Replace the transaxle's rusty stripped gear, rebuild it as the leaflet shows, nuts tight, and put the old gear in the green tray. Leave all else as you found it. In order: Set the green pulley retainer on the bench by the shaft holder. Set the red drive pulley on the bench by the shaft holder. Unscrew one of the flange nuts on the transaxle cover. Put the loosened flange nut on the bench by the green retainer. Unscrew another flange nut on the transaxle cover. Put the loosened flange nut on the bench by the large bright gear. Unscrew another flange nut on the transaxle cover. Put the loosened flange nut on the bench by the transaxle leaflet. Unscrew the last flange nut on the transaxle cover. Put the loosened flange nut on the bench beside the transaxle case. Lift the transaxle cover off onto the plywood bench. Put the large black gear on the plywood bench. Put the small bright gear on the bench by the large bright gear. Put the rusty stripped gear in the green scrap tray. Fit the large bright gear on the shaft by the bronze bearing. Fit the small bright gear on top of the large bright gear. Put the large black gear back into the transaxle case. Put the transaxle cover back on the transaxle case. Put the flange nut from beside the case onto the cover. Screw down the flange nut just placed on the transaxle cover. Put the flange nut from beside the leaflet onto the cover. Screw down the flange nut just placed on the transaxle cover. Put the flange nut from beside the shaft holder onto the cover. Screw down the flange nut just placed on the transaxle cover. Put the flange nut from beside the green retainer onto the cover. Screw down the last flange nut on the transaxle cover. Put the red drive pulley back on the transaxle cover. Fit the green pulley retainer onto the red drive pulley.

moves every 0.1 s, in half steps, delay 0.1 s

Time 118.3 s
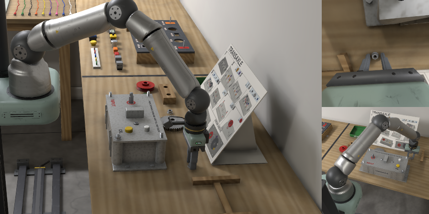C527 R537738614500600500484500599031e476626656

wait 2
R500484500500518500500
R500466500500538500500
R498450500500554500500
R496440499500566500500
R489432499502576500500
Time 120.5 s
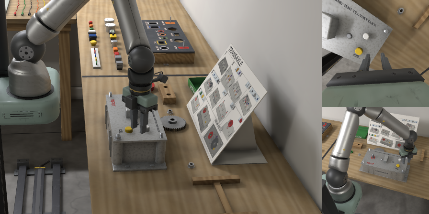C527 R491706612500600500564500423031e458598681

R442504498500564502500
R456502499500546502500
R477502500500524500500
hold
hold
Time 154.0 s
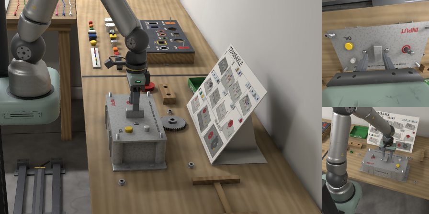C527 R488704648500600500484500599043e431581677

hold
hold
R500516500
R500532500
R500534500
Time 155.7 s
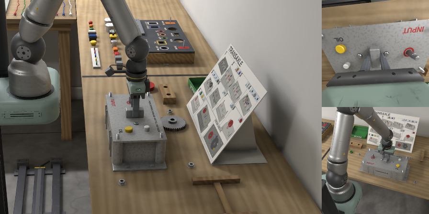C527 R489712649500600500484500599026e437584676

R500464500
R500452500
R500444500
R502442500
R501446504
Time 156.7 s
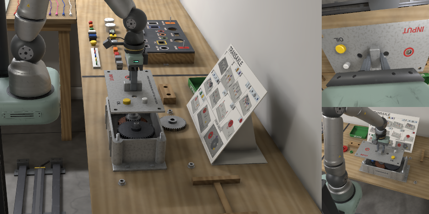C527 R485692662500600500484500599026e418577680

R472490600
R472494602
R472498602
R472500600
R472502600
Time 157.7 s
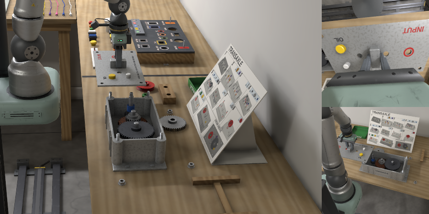C527 R470695714500600500484501599026e409575688

R477554582
R480568569
R486578557e561532569
R488588542e566542572
R492590527e566548566
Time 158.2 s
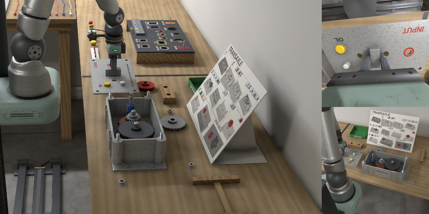C527 R464716736500600500484500599026e423581702

R497576511e553542553
R499554504e538536538
R500530502
R500510500
R500502498
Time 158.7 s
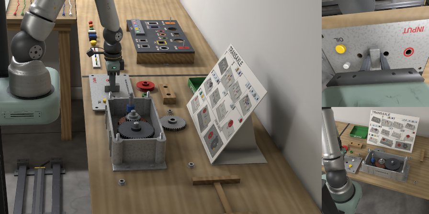C527 R463733739500600500484500599026e436590716

R500500498
R500500500
R500498500
R500498500
R500498500
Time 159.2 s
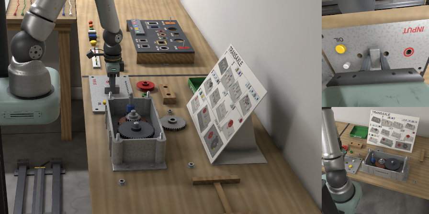C527 R463734739500600500484500599026e437592717

R500498500
R500504500502500500517
R500504500
hold
hold
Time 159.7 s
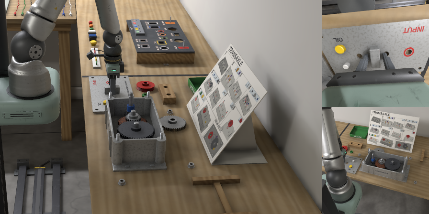C527 R463735739500600500484500599043e437592718

hold
hold
R500486500
R500472500
R498462499
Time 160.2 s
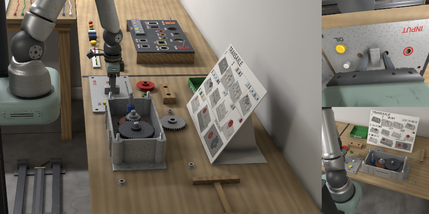C527 R463733739501600500484500599043e437591716

R500454498498498500503
R502436491
R507422478500500500500
R513422453
R518432433
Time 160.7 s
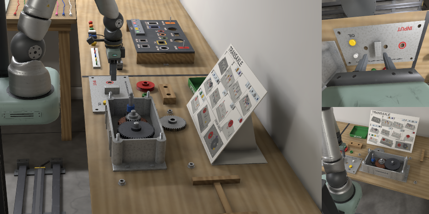C527 R464716735501600500483500599046e426583706

R521446418
R524458409
R525472405
R527480402
R527486402
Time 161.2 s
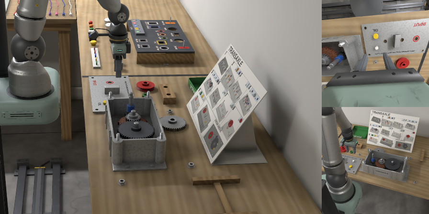C527 R470704711500600501483499599046e415577691

R527490402
R527494402
R526496400
R526498400
R528500400
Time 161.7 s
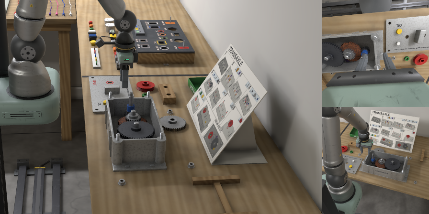C527 R477702686500600501483499599046e416576684

R528502400
R526504400
R526508400498500500500
R527510402
R527516402
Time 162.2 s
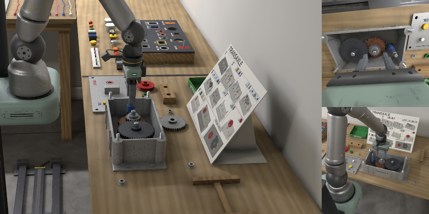C527 R485703656500600501483499599046e425579678

R524522407
R518530432
R510532458
R506520482
R503506495
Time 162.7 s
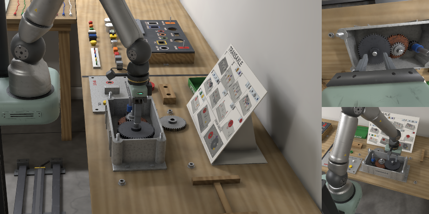C527 R490710637500600500483500599046e438585670

hold
hold
R500516500
R500532500
R500534500
R498528500
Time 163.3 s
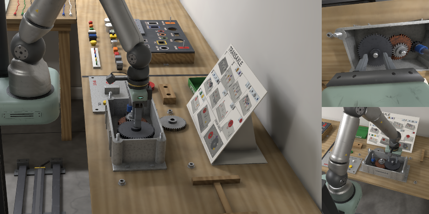C527 R491714637500600500483500599046e441587669

R499520502
R500512502
R500504500
hold
R500500500500500500460
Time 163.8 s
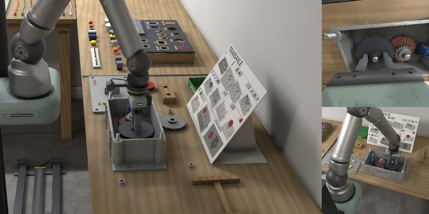C527 R490719637500600500483500599046e444589668

R500500500500500500460
R500500500500500500460
R500500500500500500490
R500500500500500500490
R500500500500500500490
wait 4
R500480500
R500458500
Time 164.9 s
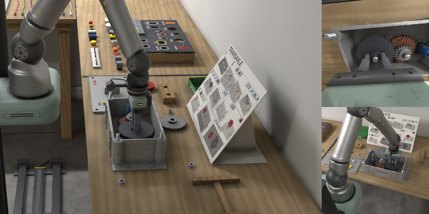C527 R490719637500600500483500599034e444589668

R502440500
R503432495
R508440475
R516454450
R526472423
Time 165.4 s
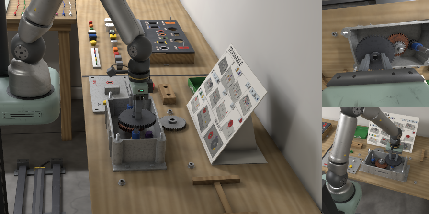C527 R491706636500600500483500599034e436584670

R532482405
R534490397
R534496397
R533510401
R531524403
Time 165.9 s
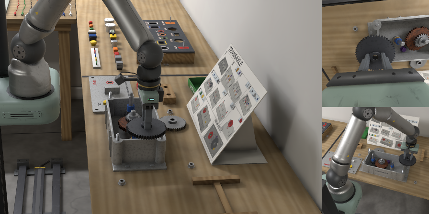C527 R500702609500600501483499599034e444591659

R528546415
R523564428
R518582450
R513590468
R504582484e533552475
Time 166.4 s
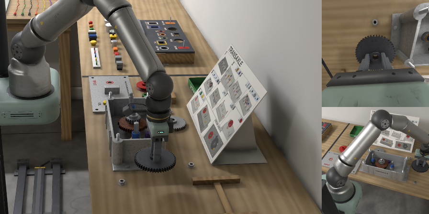C527 R507718588500600500483500599034e456608643

R501564496
R500538502
R500518502
R500506502
R500506500500500500511
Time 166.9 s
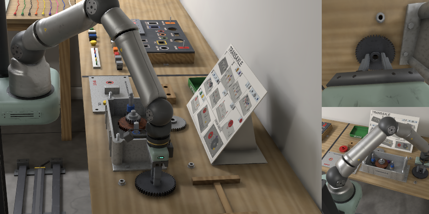C527 R508734585500600500483500599034e462617638

R500502500
hold
hold
hold
hold
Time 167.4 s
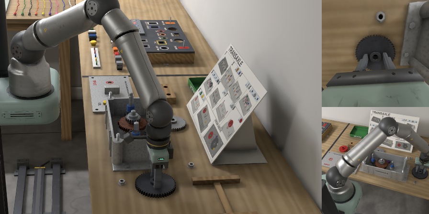C527 R508735585500600500483500599045e462618638

R498482500
R499460502
R497438513
R493424529
R484426551
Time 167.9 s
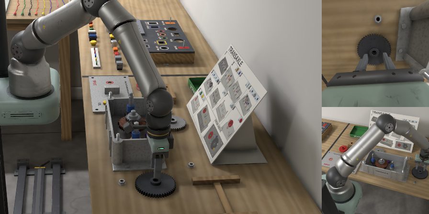C527 R507725587500600500483500599045e460613640

R477438572
R476452586
R475464595
R473476598
R473482598
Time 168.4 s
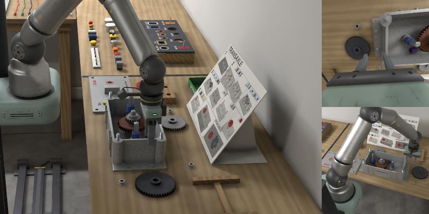C527 R502711607501600500483500599045e450596655

R472486600
R472488600
R472492600
R472494600
R474498600
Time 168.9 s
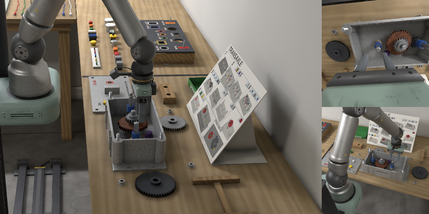C527 R493707637500600500483500599045e439586670

R475502595
R480512575
R486520549
R494514524
hold
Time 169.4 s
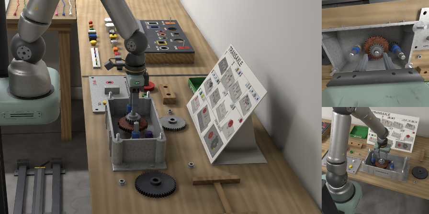C527 R487710657500600500483500599045e432582678

R500500500
hold
R500502500
R500516500
R500530500
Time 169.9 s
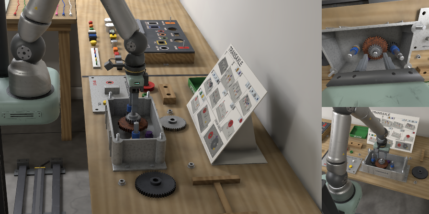C527 R487711658500600500483500599045e433582678

R500534500
R500530500
R500520500
R500510500
hold
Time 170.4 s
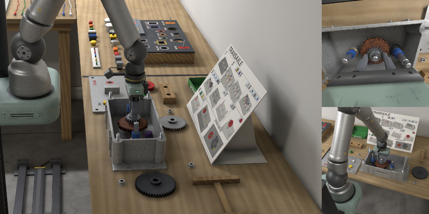C527 R487718658500600500483500599045e439585677

hold
R500500498500502500460
R500500498500502500460
R500500500500500500461
hold
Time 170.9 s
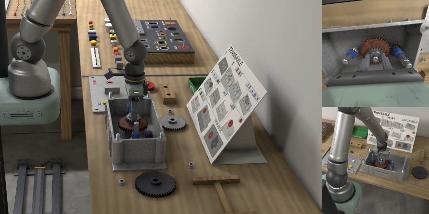C527 R487718658500600500484500599033e439585677

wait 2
R500480500
R500460500
R500446500
R504444501
R525452500
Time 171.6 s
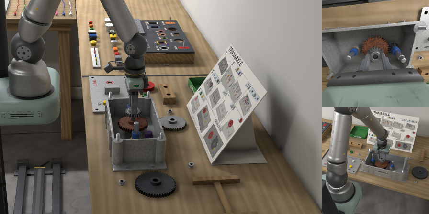C527 R487711658500600500484500599033e433582678

R549466500
R579486501
R599502500e570534509
R605514500
R603524501
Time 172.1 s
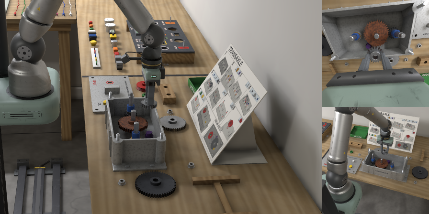C527 R503704658500600500484500599033e439585680

R595542501
R582562500
R562580499
R543590499
R523582500
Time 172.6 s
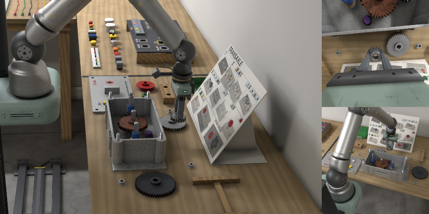C527 R527718658499600500484500599033e461601679

R508568500
R502542500
R500522500
R498510500
R498508500500500500512
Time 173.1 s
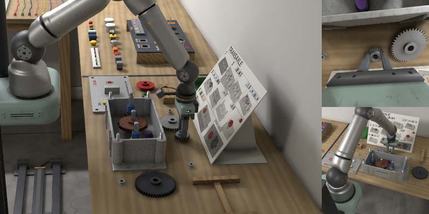C527 R531734658500600500484500599033e470611678

hold
hold
hold
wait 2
R500482500
R498462499
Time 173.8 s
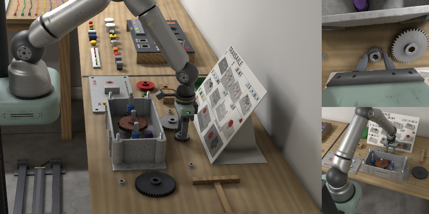C527 R530735658500600500484500599045e470611678

R489436499
R477418500
R449420501
R422434501
R405458499
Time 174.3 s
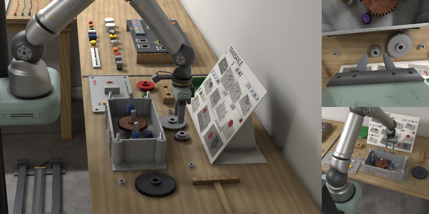C527 R524718658500600500484500599045e459599679

R397478499
R390488499
R393492500
R411496500
R436498500
